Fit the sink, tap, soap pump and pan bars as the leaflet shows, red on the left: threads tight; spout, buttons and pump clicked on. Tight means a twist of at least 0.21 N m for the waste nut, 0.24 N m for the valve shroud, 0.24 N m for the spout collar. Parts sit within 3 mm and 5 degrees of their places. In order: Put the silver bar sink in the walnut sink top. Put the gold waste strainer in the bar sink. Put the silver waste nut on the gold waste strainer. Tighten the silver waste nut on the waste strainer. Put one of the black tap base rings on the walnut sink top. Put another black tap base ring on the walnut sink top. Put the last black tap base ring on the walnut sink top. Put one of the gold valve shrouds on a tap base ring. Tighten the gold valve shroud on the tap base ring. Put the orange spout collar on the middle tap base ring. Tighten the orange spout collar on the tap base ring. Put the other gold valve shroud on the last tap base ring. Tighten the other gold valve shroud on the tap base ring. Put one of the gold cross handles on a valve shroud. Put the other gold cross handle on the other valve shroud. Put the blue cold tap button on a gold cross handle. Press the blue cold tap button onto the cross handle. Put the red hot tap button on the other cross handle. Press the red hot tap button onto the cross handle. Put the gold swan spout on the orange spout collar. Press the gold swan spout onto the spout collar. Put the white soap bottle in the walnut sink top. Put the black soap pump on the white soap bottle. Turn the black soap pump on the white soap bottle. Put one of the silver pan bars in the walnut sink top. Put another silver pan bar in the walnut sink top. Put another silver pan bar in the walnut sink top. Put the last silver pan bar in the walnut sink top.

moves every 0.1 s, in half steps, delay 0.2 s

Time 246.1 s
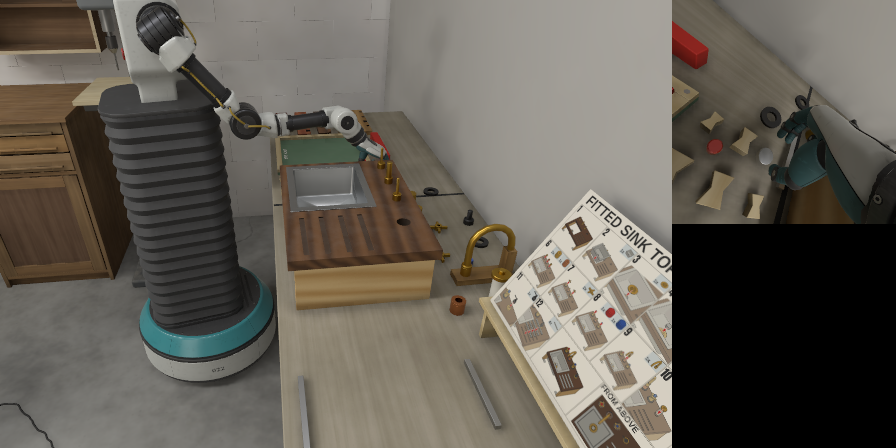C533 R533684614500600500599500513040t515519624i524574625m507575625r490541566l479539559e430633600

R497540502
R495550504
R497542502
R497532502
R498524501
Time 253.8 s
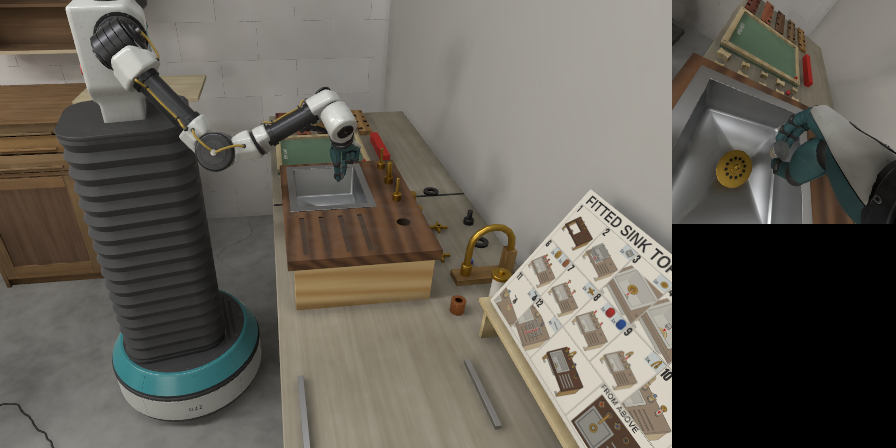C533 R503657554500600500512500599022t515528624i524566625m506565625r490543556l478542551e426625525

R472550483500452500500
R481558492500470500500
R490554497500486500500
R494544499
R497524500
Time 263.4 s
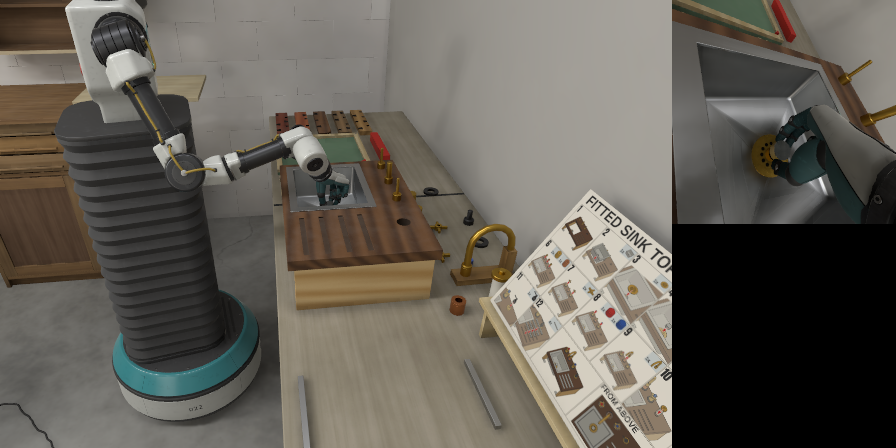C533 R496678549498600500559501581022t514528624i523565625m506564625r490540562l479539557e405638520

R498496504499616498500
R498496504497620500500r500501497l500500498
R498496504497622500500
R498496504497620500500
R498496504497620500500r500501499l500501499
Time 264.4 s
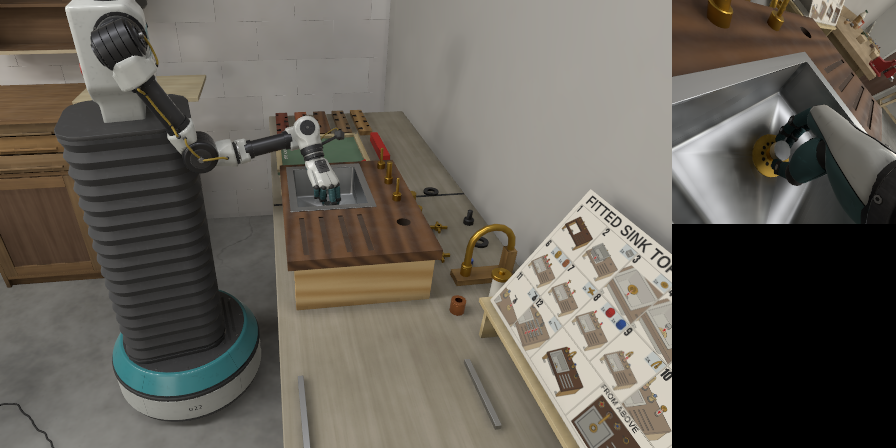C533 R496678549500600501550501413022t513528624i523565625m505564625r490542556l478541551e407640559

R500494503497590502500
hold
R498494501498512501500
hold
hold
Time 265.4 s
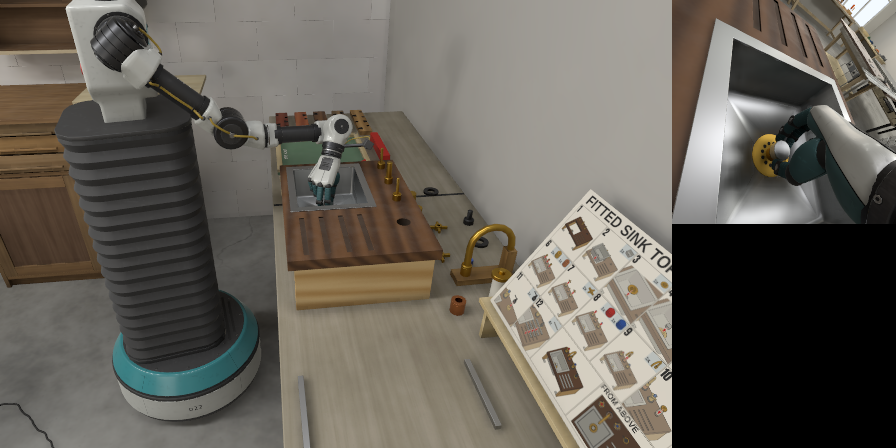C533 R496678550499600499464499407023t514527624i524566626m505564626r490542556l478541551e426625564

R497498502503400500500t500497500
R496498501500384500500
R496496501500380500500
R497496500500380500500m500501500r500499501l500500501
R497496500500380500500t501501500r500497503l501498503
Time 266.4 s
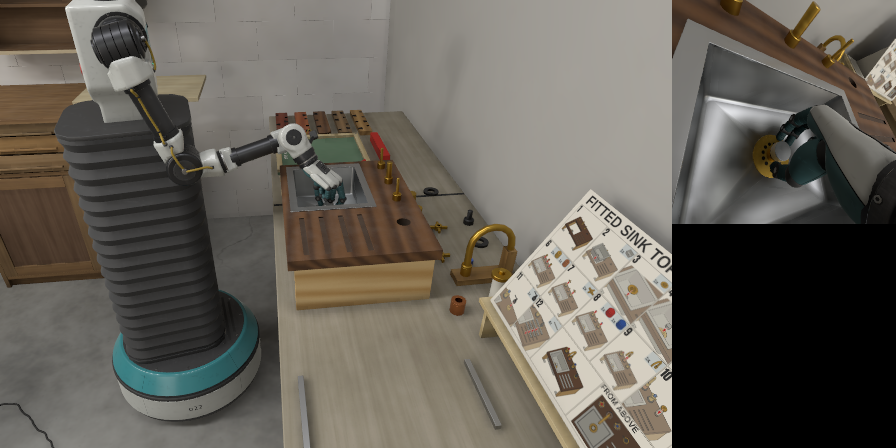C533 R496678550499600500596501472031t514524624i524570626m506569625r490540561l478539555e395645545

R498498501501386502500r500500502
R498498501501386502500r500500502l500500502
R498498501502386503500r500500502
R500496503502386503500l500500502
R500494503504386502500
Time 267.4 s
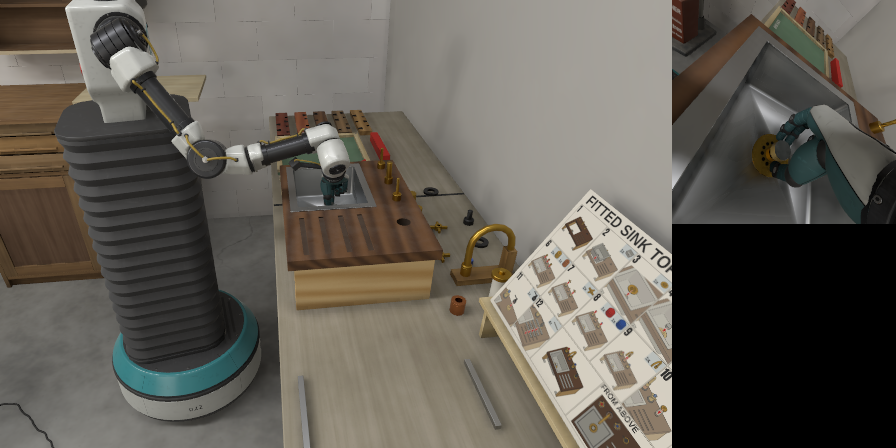C533 R496678549500600499492501600031t515524624i524570626m506570625r490540566l479539560e423628526

hold
R497496500
hold
hold
hold
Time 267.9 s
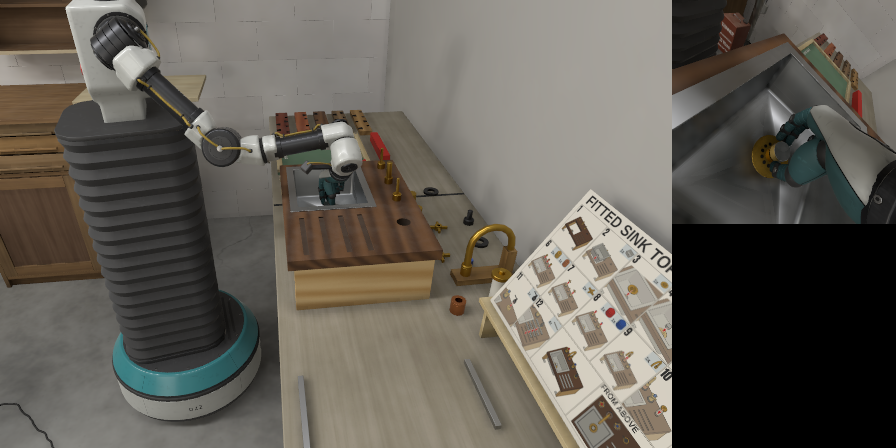C533 R496678550499600500469500595031t515524624i524570626m506570625r490540566l479539560e429624531

hold
R496496501500502500500t500505500i500494500m500496500
R496498501500506500500
R497496500500520500500t500502500i500494500m500496500
R498496501500540500500t500499500i500499500m500496501
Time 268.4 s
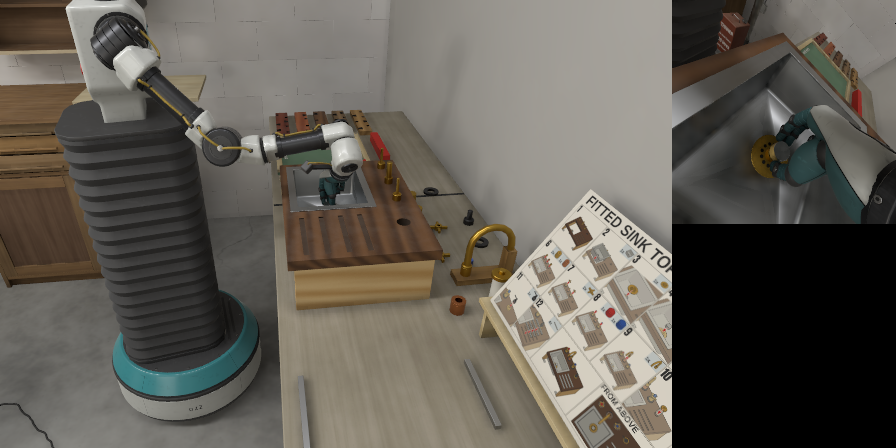C533 R496678550499600500470500595029t515524624i524568626m506569625r490540566l479539560e429624531

R497498500499572498500m500495500
R496498501499600498500t501505499i499496499m500499499
R496498501499614498500t502514497i499492498m500497498r500500498l500500498
R496496501499614498500t502520495i498488497m500492496r500500497l501500497
R498496501499614498500t503520494i498488496m499490496
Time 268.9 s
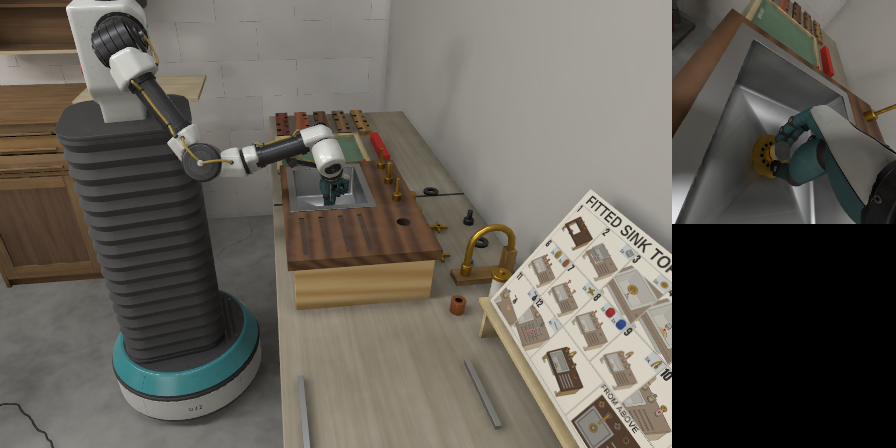C533 R496678550499600499524501597024t514526624i524565626m506565626r490540566l479539560e417631522

R500496503499614498500r500500497l501501497
R500496503499616498500i498488496r500500497
R498496501499614498500r500500497l500500498
R498494501499616498500r500500497l500500498
R498496501497618500500
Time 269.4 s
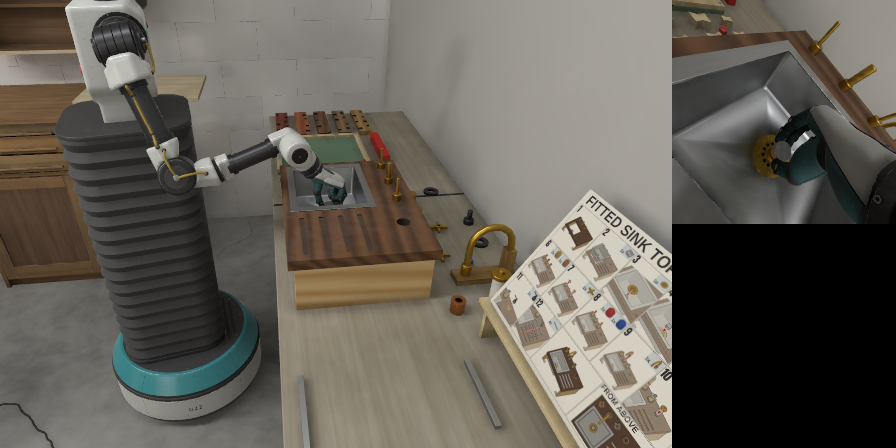C533 R496678550499600500594501535021t514528624i524564626m505565625r491540561l479540555e398642526

R498496501497620500500r500501497l500501498
R498494501496622501500
R498494501496622501500
R500494503496620501500t501519494r499501499l500501499
R498494504497620500500
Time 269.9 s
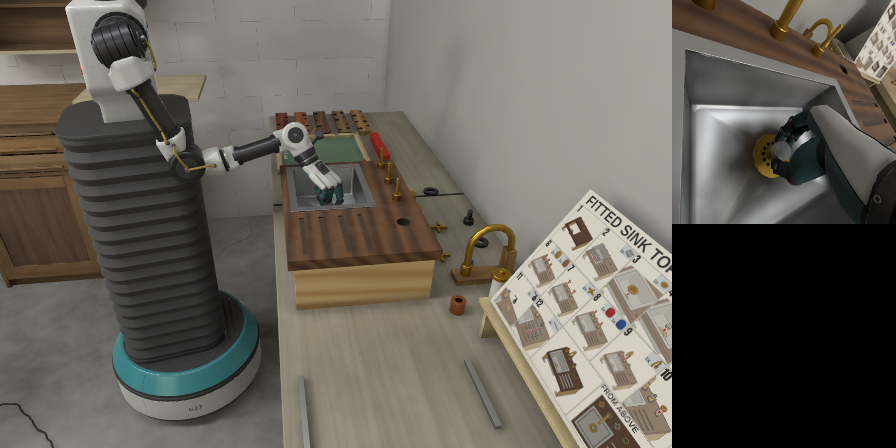C533 R496678550499600501580501440021t515528624i524564626m505564625r491541557l479541552e397645550

R497494502499620498500
R497494502499620498500r500501499
R497494502500618500500
R497494502498588501500
hold
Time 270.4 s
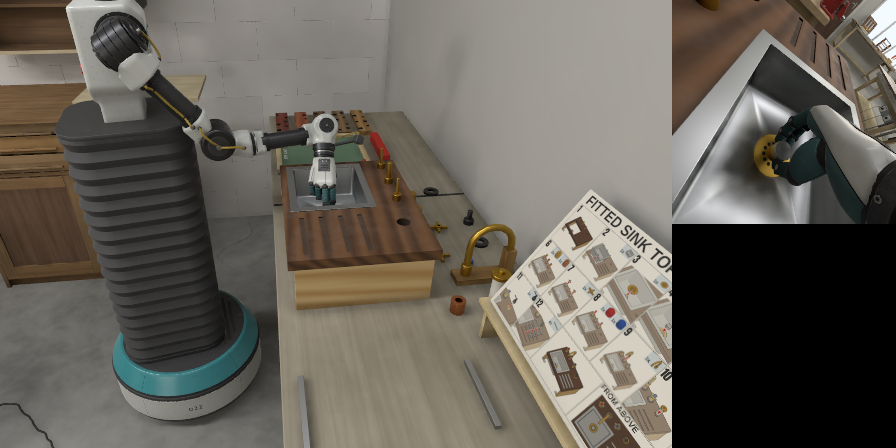C533 R496678550500600500490500400021t514528624i524564626m505565625r490542556l478541551e416633563

R496492501500512500500
hold
hold
R497494502500496500500t502512497i498492498m500494498r500501500
R497494502500492500500t500503500i500498500m500499500r500501500
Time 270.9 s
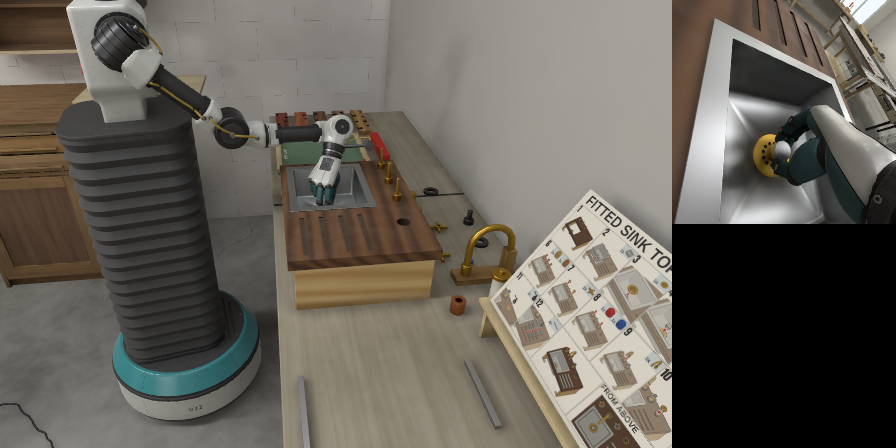C533 R496678550499600500462499408021t514528624i524564626m505565625r490542556l478541551e426625564

R497496502500478500500t500498500i500501500m500502500r500499500
R497496502502460499500t499497500i500503500m500503500r500499500
R498496501502428499500t499496499i500503499m500504499
R498498501500400500500m500503500
R497498500500384500500t500499500
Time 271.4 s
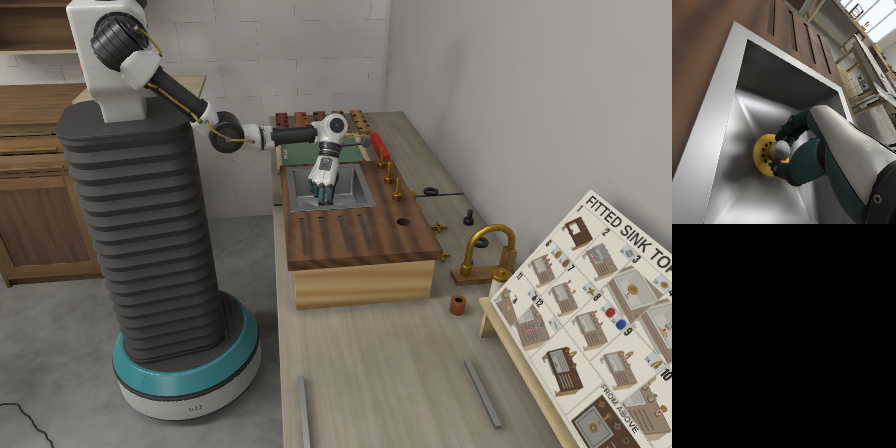C533 R496678550499600500480500402027t514525624i524567626m505567626r490542556l478541551e423628564

R497498500500382500500i500502500r500499502l500499501
R497496500500380500500t501501500i499502500r500498503l500499504
R498496501500380500500i499501500m501500500r500499506l500499503
R498496501502380499500t501500500l501498503
R498498501502380499500r500500503l501498503
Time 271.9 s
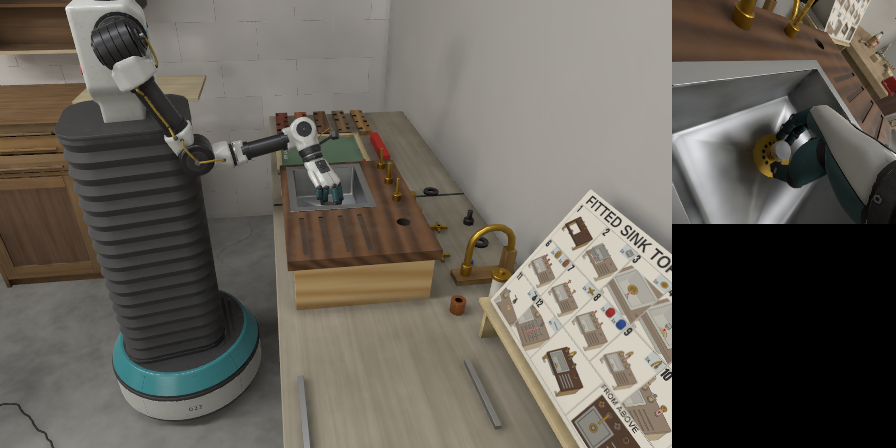C533 R496678550499600500570501429031t514524624i524570625m505570626r490540559l478540554e402642557

R498498501502382499500r500500502l501499503
R498496501502384499500r500500502
R498496501503384500500r500500502l500500502
R498498501501384502500r500500502
R500498503501386502500
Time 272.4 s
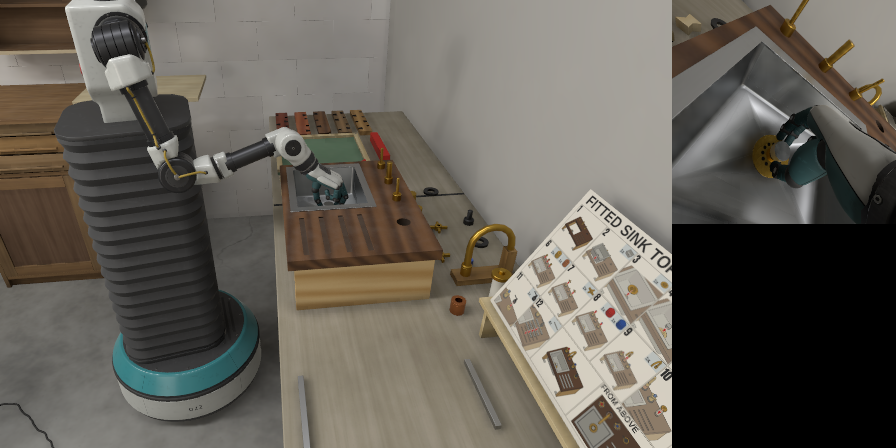C533 R496678550500600499598501520031t515524624i524570625m506570625r490540564l479539558e395645535

R498496501504386502500l500501501
R498496501504386502500
R500494500504384502500
R500496503501386502500
R500494500501386502500
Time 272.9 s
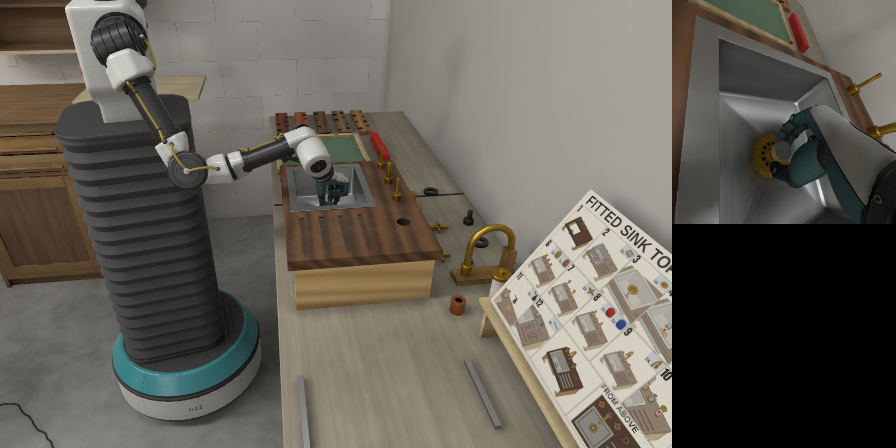C533 R496678550500600499538501592031t515524624i524570625m506570625r490540566l479539560e409636519

R497494502501408502500
R497492502501448502500
hold
hold
hold
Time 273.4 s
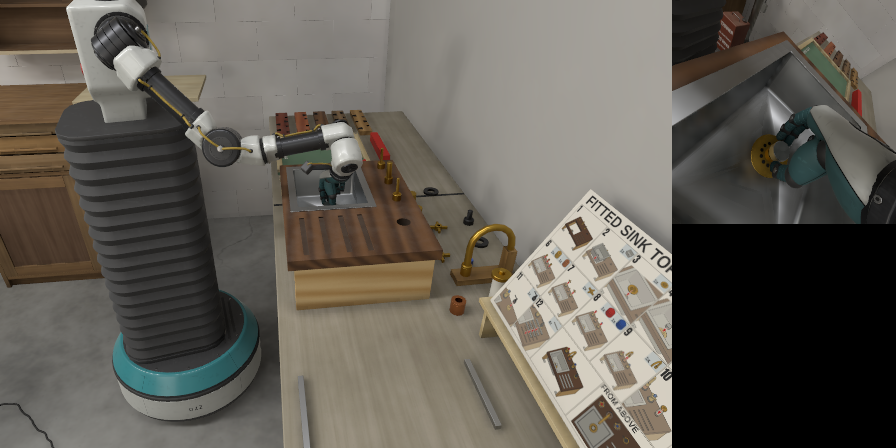C533 R496678550500600500469500595031t515524624i524570625m506570625r490540566l479539560e429624531

R497496500500504500500t500505500i500495500m500495500
R498498501500508500500t500509500
R498498501500520500500t500504500i500495500m500494500
R497496502500540500500t501500500i500499500m500499500
R496498501500572500500t501507498i499496499m500496498r500500499l500500499
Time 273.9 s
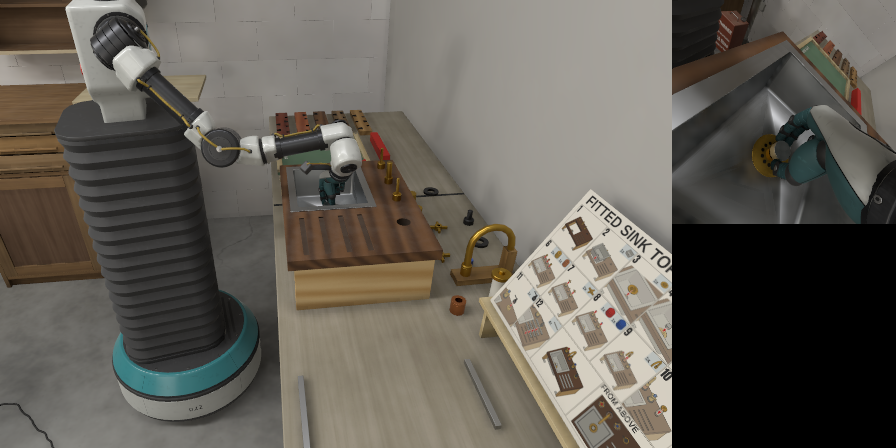C533 R496678550500600500472500596024t515527625i524566626m506566626r490540566l479539560e428624530

R496498501500600500500t502516496i499493498m500494497r500500497l500500497
R496496501500614500500t503521494i499490497m499491496l501500497
R497496502499614498500r500500497
R497496502499616498500i498489497m500490496r500500497l501501498
R498496504499614498500l500500498
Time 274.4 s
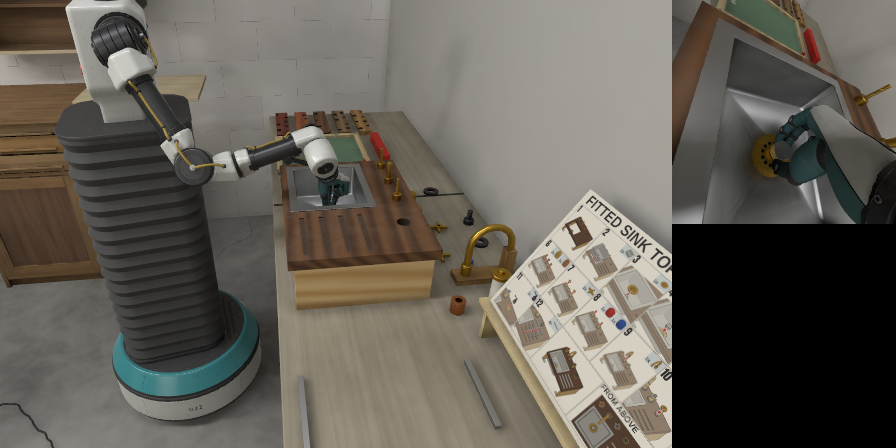C533 R496678549499600500533501594022t513528624i524566625m506565625r490540563l479539557e413634520

R498496504499614498500r500500497l500500498
R498496504499616498500r500500497l500500498
R497496502499616498500
R498496504497620500500r500501498l500501498
R498496504496622501500
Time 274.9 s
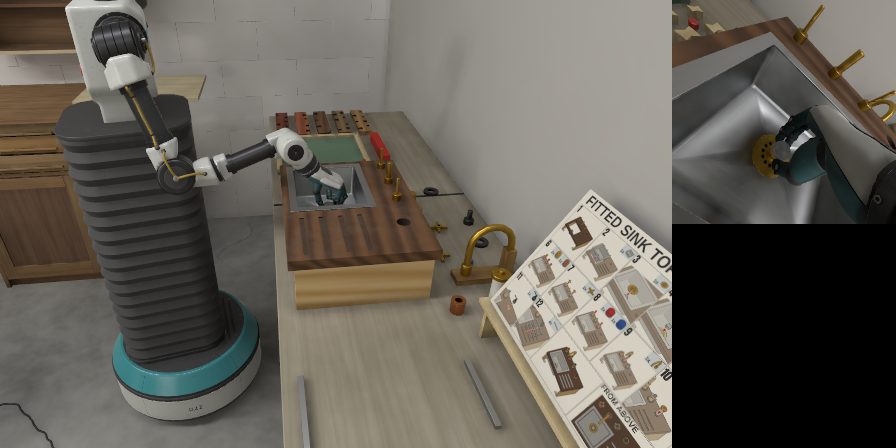C533 R496678549499600501599501517022t513528624i524565625m507565625r491540559l479540554e396644530

R498496504496622501500
R500496503497622500500t505520494r499501499l500501499
R500496503497620500500
R500494503498620501500
R500494503497620502500m499491497r500501499l500500499
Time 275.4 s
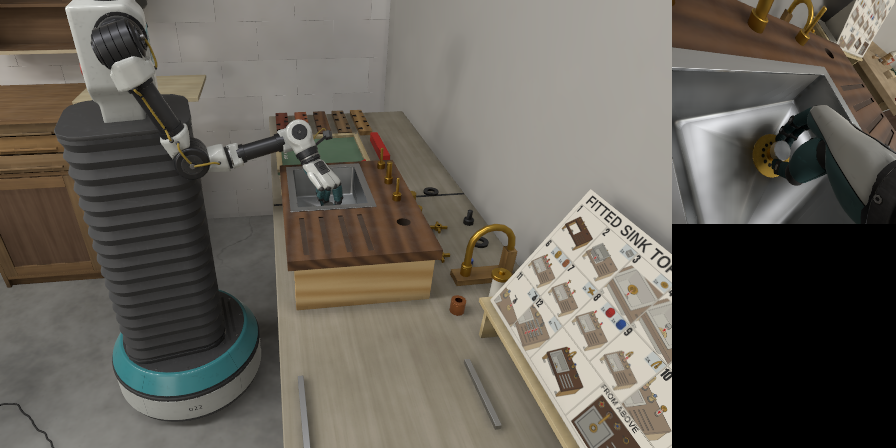C533 R496678549500600501573501432022t514528624i524565625m507565625r490541557l479541552e400644554

R500494503497622502500
R500494503497622502500
R498494501498590501500
R498492501498546501500
hold
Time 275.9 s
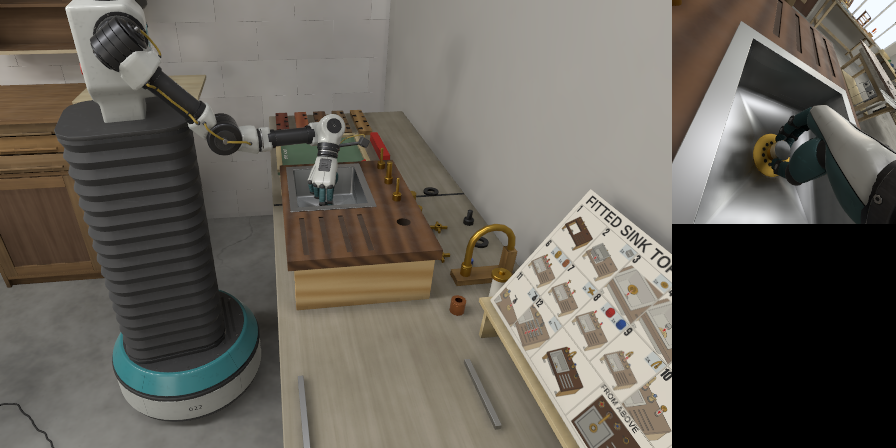C533 R496678550500600500472500404022t514528624i524565625m506565625r490542556l478542551e421629563

hold
R498494501500498500500t504518495i499490497m500492497r500501500
R498496501500494500500t501508498i499496499m500496499
R498496501500478500500t500499500i500501500m500501500r500499500
R498496501500460500500t500497500i500503500m500503500r500499500
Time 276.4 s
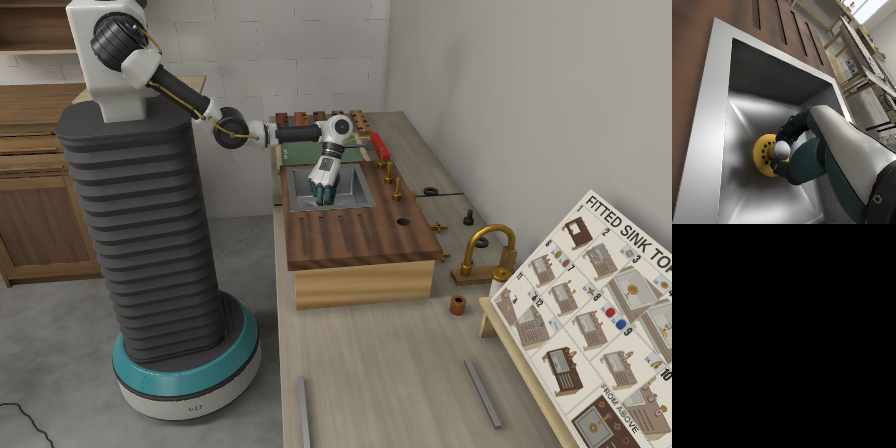C533 R496678550500600500462500407022t515528624i524565625m506565625r490543556l478542551e426625564

R498496501500428500500t500496500i500504500m500504500
R497496502500400500500
R494498502500384500500t500499500
R496496501500380500500m500501500r500498502l500499501
R497496500500380500500r500499506l501498505
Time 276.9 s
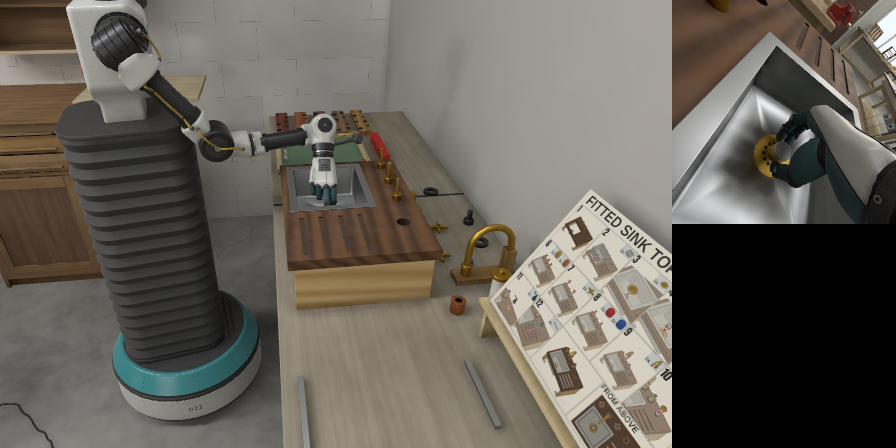C533 R496678550499600500516500401031t515523624i524570626m506569626r490542556l478541551e415634562

R498496501500380500500r500499505l500499504
R498498501500380500500l500500504
R498498501502380499500r500500502l500499504
R498498501502382499500r500500502l501499504
R500498503503384500500r500500502
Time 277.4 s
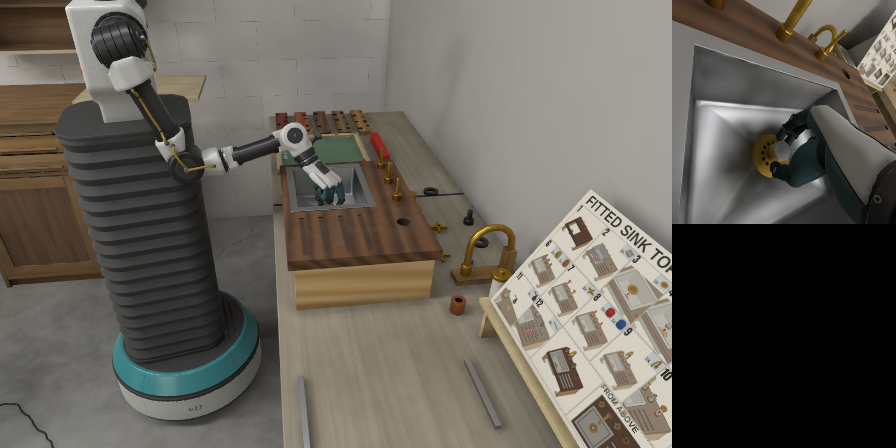C533 R496678549499600499593501462031t515524624i524570626m506570626r490540561l478540556e397645550

R500496503501386502500r500500502
R498496501501386502500r500500502
R498496501503386500500r500500502
R498498501504386502500
R498496501502384503500
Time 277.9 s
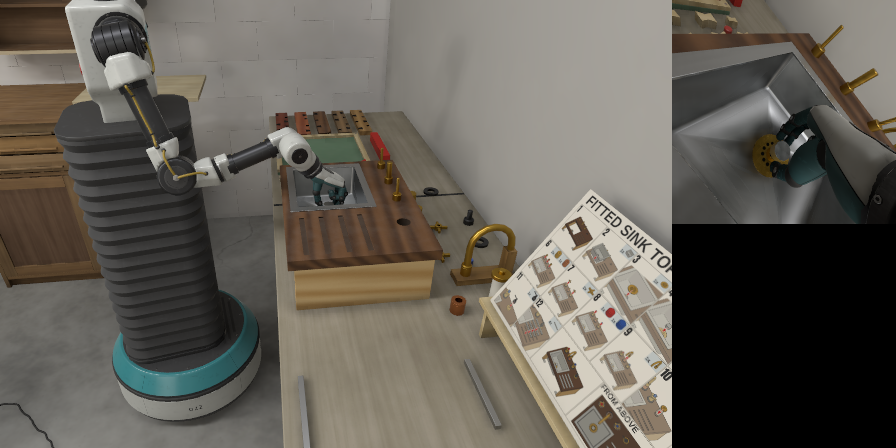C533 R496678549500600498583501555031t515524624i524570626m506570626r490540565l479539559e398642526

R500496503502384503500
R500494503502386503500
R500494503502386503500
R497494502501408502500
R497494502501448502500
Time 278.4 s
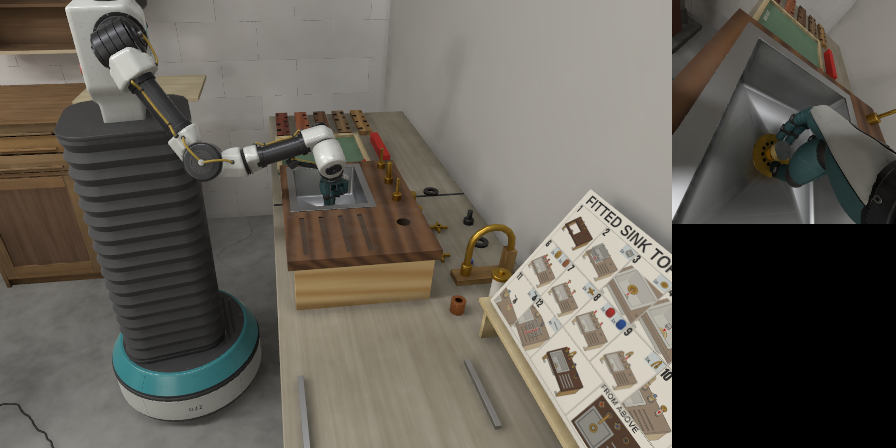C533 R496679549500600499501501600031t515524624i524570626m506570626r490540566l479539559e418631523

hold
hold
hold
R498496501500502500500t500505500i500494500m500494500
R497496502500506500500
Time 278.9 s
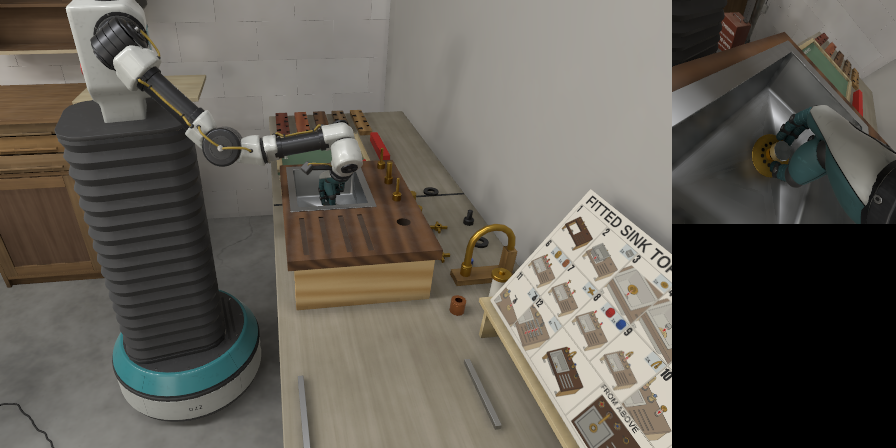C533 R496678550499600500469500595031t515524624i524570626m506570626r490540566l479539559e429624531

R497496502500520500500t500505500i500494500m500494500
R496496501500540500500i500498499m500498499
R497496500500572500500t502511497i499495498m500495497r500500498l500500499
R497498500499600498500t503519494i499492497m500492496r500500497l500500497
R496496501499614498500t503520493i498490497m500490496l501500497
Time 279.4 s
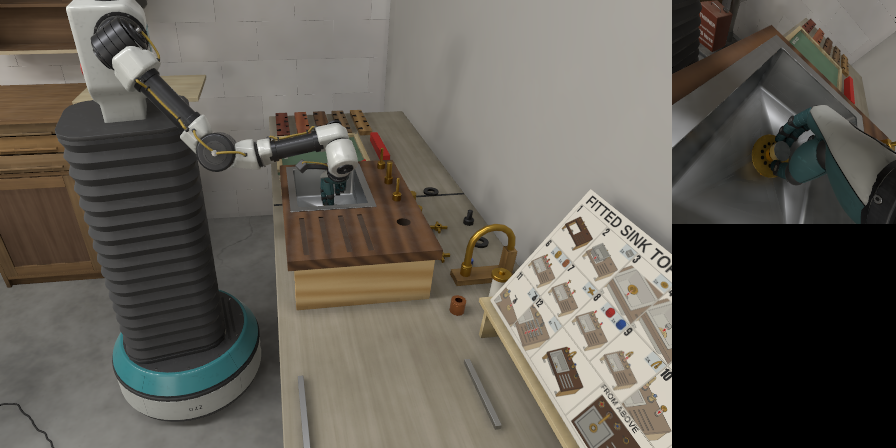C533 R496678550499600499488500599024t514526625i524565626m506565626r490540566l479539559e425627528

R497496502499616498500t503519494r500500497
R498496504500614500500r500500497l501501498
R498496504499614498500t503518495l500500498
R498496504499614498500r500500497l500500498
R497496502499616498500l500500498
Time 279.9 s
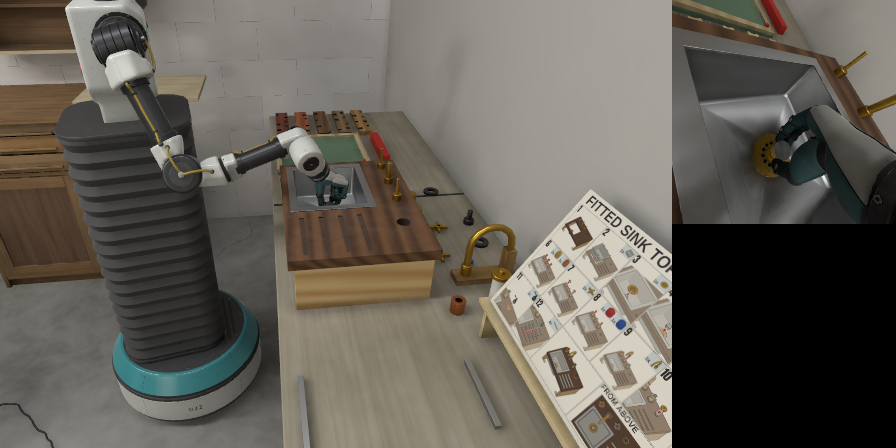C533 R496678549498600500573501568022t514528624i524565625m506565625r491540561l479540555e404638520

R498496501497618500500r500501497l500501498
R498496501497618500500
R500496503496620501500
R500496503496620501500r499501499l500501499
R500494503496622501500
